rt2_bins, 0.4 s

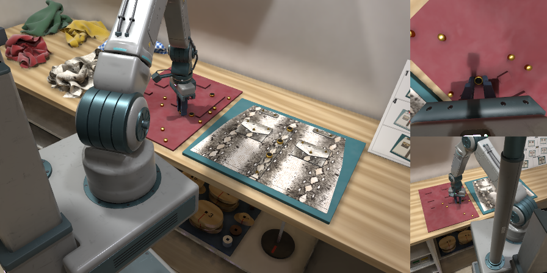R 472 258 23, 0 1 -100, 33 95 0, 19. Base. Camera -211 -485 712, 58 53 -62, 70 -72 4

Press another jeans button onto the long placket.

0 127 115 151 128 128 133 255 128 128 128
